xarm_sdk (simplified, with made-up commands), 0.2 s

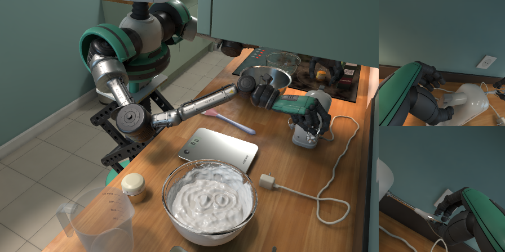R 752 -192 158, 65 -4 -76, 76 2 65, 7, tips 16 37 121, 25 61 125, 6 57 122, -11 42 57, -22 41 51. L 722 69 189, 5 -86 -50, -100 -6 0, 47, tips 15 -16 124, 21 -77 125, 4 -78 125, -12 -78 122, -28 -80 109. Base. Camera 737 -886 632, -38 70 -61, 88 47 0
right.set_servo_cartesian([752.3, -191.7, 158.3, 139.7, 2.3, 89.4])
right.set_gripper_position(65)
right.move_thumb(15.6, 36.8, 121.4)
right.move_index(24.6, 61.1, 125.1)
right.move_middle(5.9, 57.2, 122.4)
right.move_ring(-10.5, 42.1, 57.2)
right.move_little(-21.7, 40.6, 51.4)
left.set_servo_cartesian([722.0, 68.9, 189.1, -179.7, -59.9, -87.1])
left.set_gripper_position(412)
left.move_thumb(14.7, -15.9, 123.9)
left.move_index(21.0, -77.2, 125.2)
left.move_middle(4.2, -77.6, 125.2)
left.move_ring(-12.4, -77.5, 121.7)
left.move_little(-27.9, -79.9, 109.3)
base.move(0.0, 0.0, 0.0)

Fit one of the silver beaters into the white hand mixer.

right.set_servo_cartesian([748.9, -192.2, 162.1, 139.8, 2.3, 89.3])
right.set_gripper_position(377)
right.move_thumb(15.0, 16.9, 123.7)
right.move_index(24.4, 70.2, 125.8)
right.move_middle(6.5, 75.0, 124.7)
right.move_ring(-10.0, 41.2, 62.7)
right.move_little(-21.4, 40.0, 55.5)
left.set_servo_cartesian([721.4, 77.4, 193.5, -179.9, -59.9, -87.0])
left.move_thumb(14.8, -15.8, 123.9)
left.move_index(21.1, -77.4, 125.2)
left.move_middle(4.2, -77.7, 125.2)
left.move_ring(-12.3, -77.4, 121.7)
left.move_little(-27.9, -80.1, 109.3)
